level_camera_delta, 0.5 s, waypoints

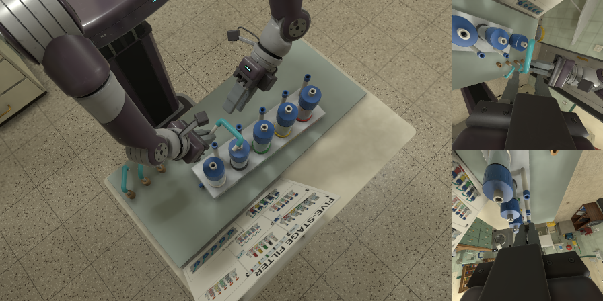R -78 750 294, 44 80 41, -68 0 74, 8. L -8 677 346, -52 71 -48, -52 -71 -48, 36. Base. Camera 1854, -4 95 32, 100 4 0

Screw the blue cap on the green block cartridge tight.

R515490515511500488492 L500500500500501500500 B500500500
